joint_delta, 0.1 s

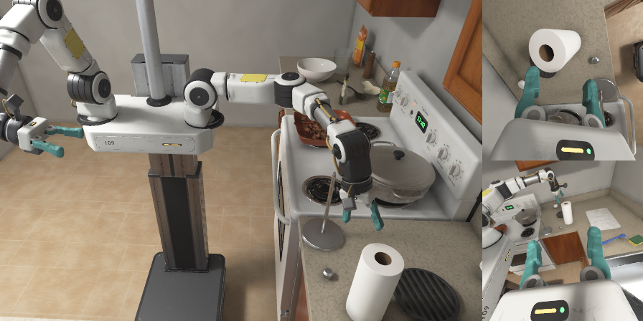R joints 12 15 0 115 -104 -89 -136, 432 -65 1415, 8 98 -19, 99 -6 8, 72. L joints 86 84 88 71 85 -72 -53, 453 610 1223, 24 25 -94, -59 -73 -35, 68. Torso joints 928. Camera 1064 344 1838, -81 -4 -59, -5 100 0

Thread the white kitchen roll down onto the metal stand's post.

R500500500500500499500500 L453535475419490530442500
